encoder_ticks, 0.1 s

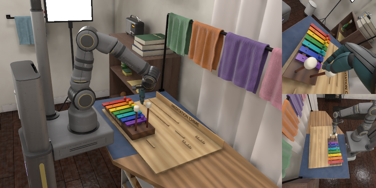R joints 0 1 -25 125 41 66 -119, 360 -25 217, 0 0 -100, 29 96 0, 0, tips 13 33 105, 14 42 105, 6 36 57. Torso joints 580. Base. Camera -250 -1035 838, 46 77 -44, 87 -49 4
2047,2064,1763,3470,2516,2800,691,0,13,33,105,14,42,105,6,36,57,580,0,0,2048

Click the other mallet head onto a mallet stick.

2043,2115,1770,3416,2561,2781,732,0,13,37,103,15,38,103,6,36,58,580,0,0,2048
